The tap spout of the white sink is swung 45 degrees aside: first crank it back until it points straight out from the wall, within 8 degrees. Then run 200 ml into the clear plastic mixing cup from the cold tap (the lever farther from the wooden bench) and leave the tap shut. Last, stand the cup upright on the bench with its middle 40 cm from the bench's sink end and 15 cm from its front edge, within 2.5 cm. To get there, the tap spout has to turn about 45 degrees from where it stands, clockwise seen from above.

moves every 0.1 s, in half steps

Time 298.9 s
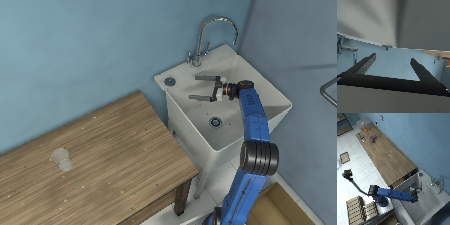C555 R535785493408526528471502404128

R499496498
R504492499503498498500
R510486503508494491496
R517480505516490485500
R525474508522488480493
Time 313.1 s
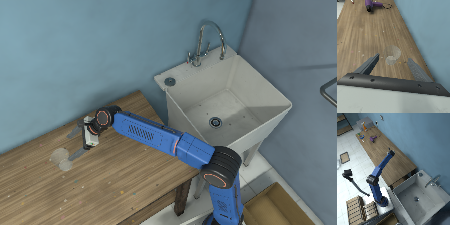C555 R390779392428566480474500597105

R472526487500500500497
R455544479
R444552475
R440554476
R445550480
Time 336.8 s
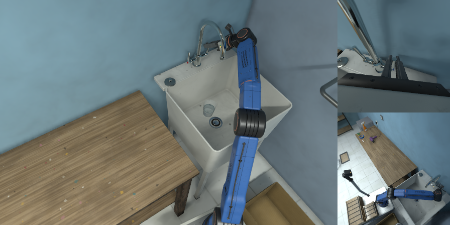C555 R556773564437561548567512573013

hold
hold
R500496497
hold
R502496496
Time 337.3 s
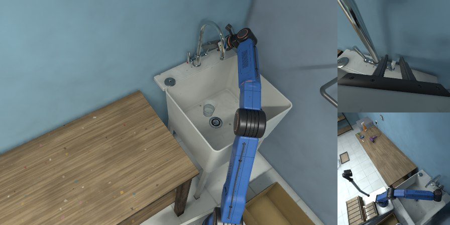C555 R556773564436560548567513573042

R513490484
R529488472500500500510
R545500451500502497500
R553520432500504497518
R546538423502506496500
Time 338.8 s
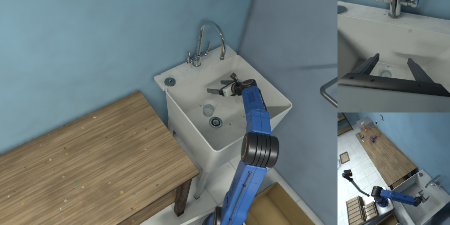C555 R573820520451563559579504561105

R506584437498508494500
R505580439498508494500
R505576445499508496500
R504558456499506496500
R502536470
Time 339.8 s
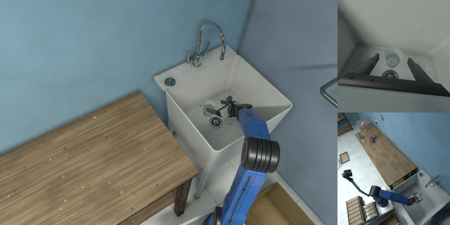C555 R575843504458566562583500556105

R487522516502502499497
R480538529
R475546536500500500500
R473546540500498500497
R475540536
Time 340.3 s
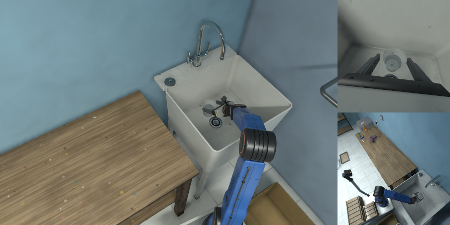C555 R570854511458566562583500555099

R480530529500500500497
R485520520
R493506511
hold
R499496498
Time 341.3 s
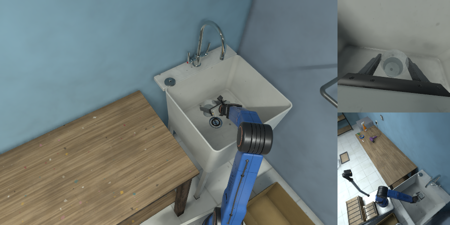C555 R567860516458566562583500555090

hold
R499496498500500500497
hold
R500496497500500500497
hold
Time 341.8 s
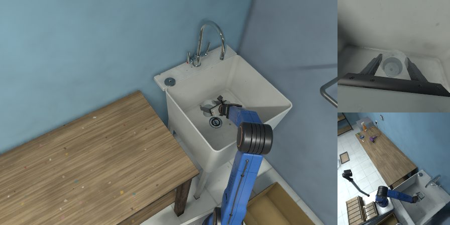C555 R567860516458566562583500555083

hold
R499494498500500500496
R499494498500500500509
hold
hold
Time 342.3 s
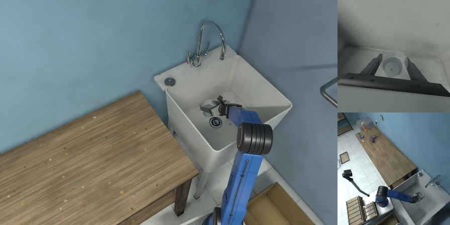C555 R566860516458566562583500555083

hold
hold
hold
R500482497
R500464497
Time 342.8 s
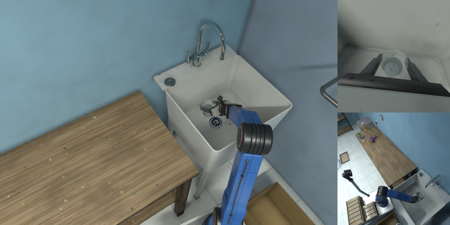C555 R566859516458566562583500555083

R495440494
R491422489
R484404480502496499500
R476396470502494499500
R469394464500494500500
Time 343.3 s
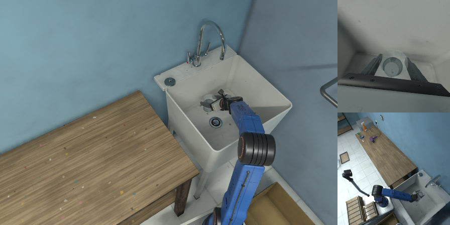C555 R563839513457566562582500557083

R465398459500494500500
R464400457500492500500
R464398457500492500500
R464398457500492500500
R462400456501492502500
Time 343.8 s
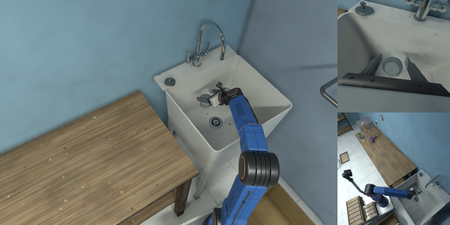C555 R554813502454567559578500562083

R460402453501492502500
R456406448500492500500
R452408446500492500500
R451414445500490500500
R447418440501490502500
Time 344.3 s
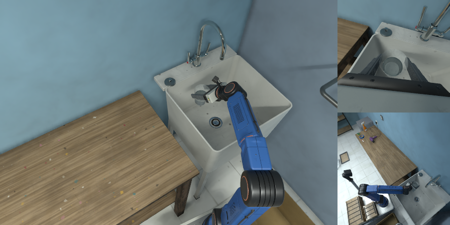C555 R542789488450567555573500568083

R443424435501490502500
R438428429500488500500
R436436426500488500500
R433448423501488502500
R431456420501486502500
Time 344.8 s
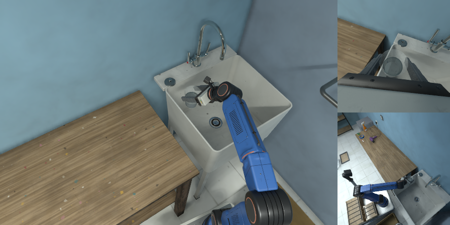C555 R526772470444566550567500574083

R430466418500486500500
R428474416500486500500
R426486413498486501500
R423494413498486501500
R424498415500488500500
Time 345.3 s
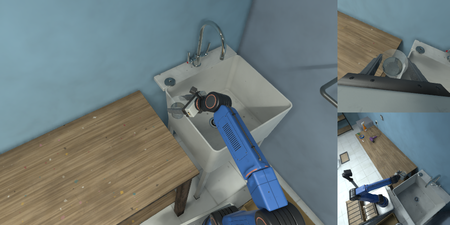C555 R507768447439566543557500582083

R426498413501488502500
R426500413498486501500
R424500415498486501500
R423502413500486500500
R425502412500486500500
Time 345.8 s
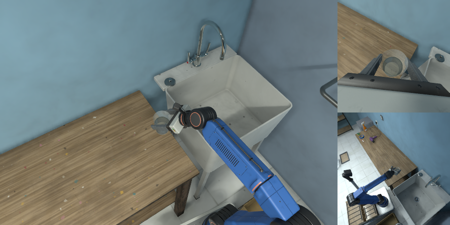C555 R488768424435566537548499587083

R425502412498486501500
R424502415498486501500
R426502413498486501500
R425504412500486503500
R423506413498486501500
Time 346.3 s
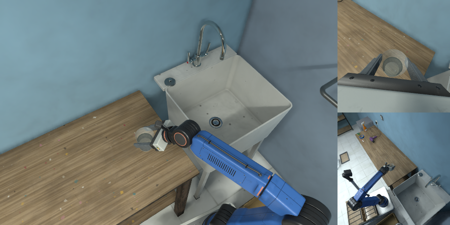C555 R469770401431566529538500592083

R424508415500486500500
R426512416500486500500
R427514415498486501500
R427518415498486501500
R428520416500486500500
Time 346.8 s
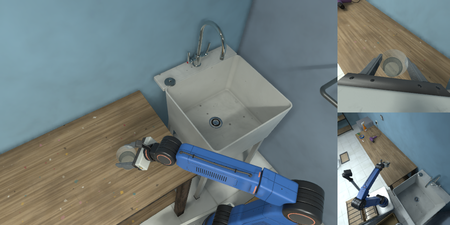C555 R450774379428566521528499596083

R431526420500486500500
R433534426498488501500
R443540435498490501500
R457544450500492500500
R474538467500494500500
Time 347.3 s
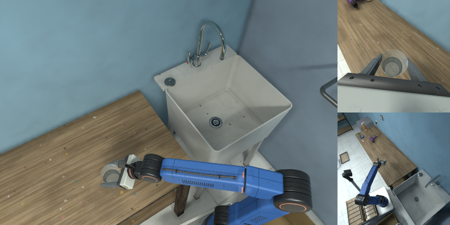C555 R435783361426566515519499598083

R486528483
R497514492
hold
hold
hold
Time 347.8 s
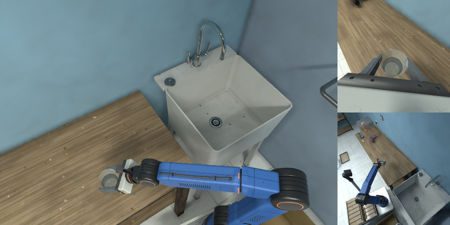C555 R433788359426566513517500598083

hold
hold
R500498500
hold
hold
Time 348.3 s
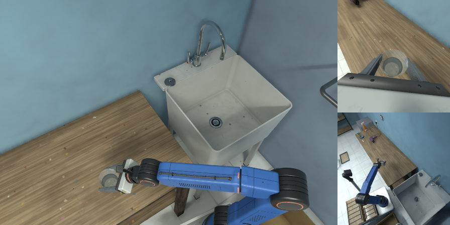C555 R433788359426566513517500598083

hold
R502510499
R503526498
R503536498
R502536499
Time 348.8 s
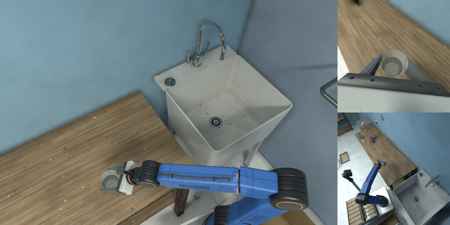C555 R434793359426566513518500598083

R502526499
R502518499500500500528
R502508499
hold
hold
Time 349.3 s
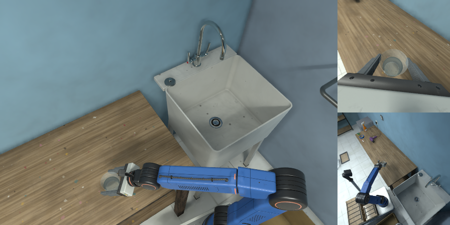C555 R434798359426566513518500598107

hold
hold
hold
hold
R512484496
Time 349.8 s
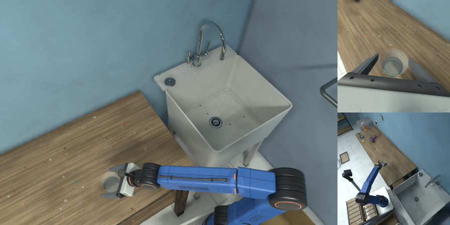C555 R434798359426566513518500598111

R525468493
R543448489
R554434488
R561426487
R563428486
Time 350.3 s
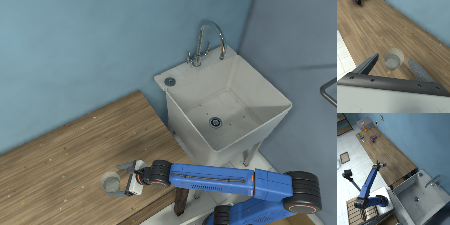C555 R445785357426566513517500598111

R561430487
R557432488
R543448489
R528464493
R512482496
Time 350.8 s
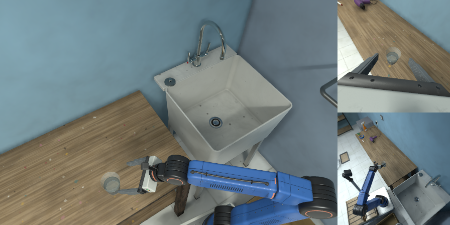C555 R458770355426566513517500598111

hold
hold
hold
R500498497
hold
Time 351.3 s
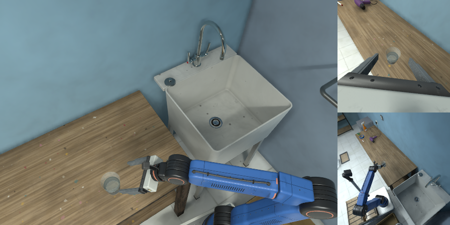C555 R459770355426566513517500598111

R499498496
hold
hold
R500498497
hold
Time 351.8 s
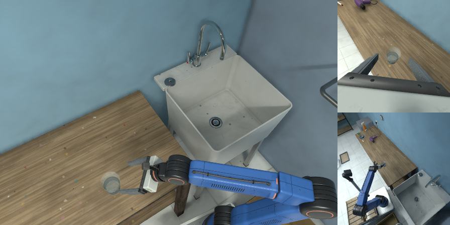C555 R459770355426566513517500598111

hold
hold
hold
hold
hold
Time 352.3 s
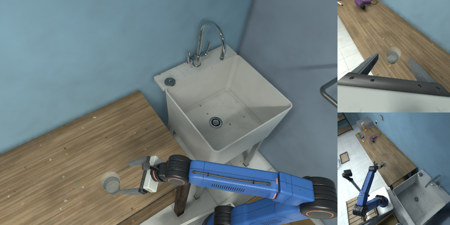C555 R459770355426566513517500598111

hold
hold
hold
hold
hold
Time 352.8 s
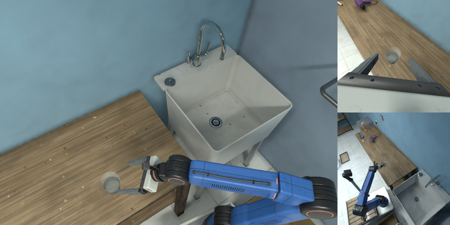C555 R459770355426566513517500598111

hold
hold
hold
hold
hold
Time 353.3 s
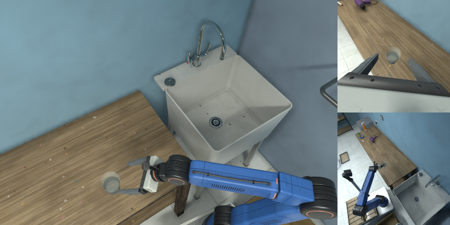C555 R459770355426566513517500598111

done
